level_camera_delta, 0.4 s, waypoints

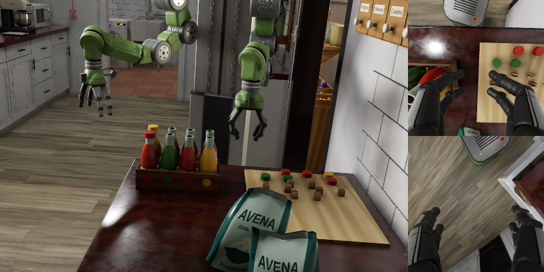R -384 440 1499, 0 100 0, 69 0 -73, 126, tips 18 -74 147, 18 74 147, -18 74 147, -18 -74 147. L 163 438 1279, 0 100 0, 100 0 -5, 44, tips 19 30 146, 18 -30 147, -18 -30 146, -18 30 147. Base. Camera 604, 2 33 94, 100 -6 0

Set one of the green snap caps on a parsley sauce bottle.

R500500500i500500500m500500500r500500500 L581610503500499499499t500500500i500500500m500501500r500500500 B500500500
